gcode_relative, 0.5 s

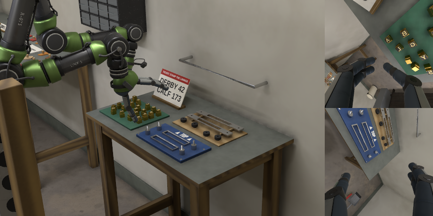R 362 -231 229, 67 -2 -74, 74 -2 67, 126, tips 0 -75 146, 12 74 147, -12 74 147. L 437 313 109, 0 47 -88, -48 -78 -41, 18, tips 0 18 146, 12 -17 146, -12 -17 146. Base. Camera -120 -1678 888, 31 86 -41, 93 -36 -4

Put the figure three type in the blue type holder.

T1 G91 G1 X1.4 Y1.7 Z-0.1
T2 G91 G1 X1.1 Y1.2 Z-0.6 A0.0 B0.0 C0.0 S18.4
M100 (base) -10.5 -5.2 -2.2
